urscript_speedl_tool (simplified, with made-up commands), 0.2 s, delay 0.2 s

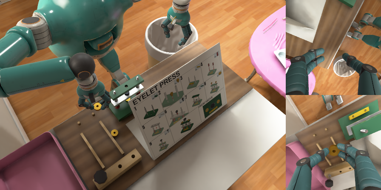R -166 731 383, 0 100 -1, 97 0 25, 20, tips 0 -19 145, 12 17 146, -12 19 147. L 137 686 680, 0 100 0, -86 0 52, 46, tips 0 32 145, 12 -31 146, -12 -31 146. Base. Camera 900, 0 86 51, 100 -1 0

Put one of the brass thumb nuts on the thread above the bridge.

right: speedl(in_tool([0.144, 0.046, -0.160, 0.01, -0.01, -1.71]), a=5)
right: rq_move(245)
right: set_thumb([0.000, 0.000, 0.000])
right: set_index([0.000, 0.000, 0.000])
right: set_middle([0.000, 0.000, 0.000])
left: speedl(in_tool([0.000, 0.000, 0.000, 0.00, 0.00, 0.00]), a=5)
left: rq_move(162)
left: set_thumb([0.000, 0.000, 0.000])
left: set_index([0.000, 0.000, 0.000])
left: set_middle([0.000, 0.000, 0.000])
set_base([0.000, 0.000, 0.00])
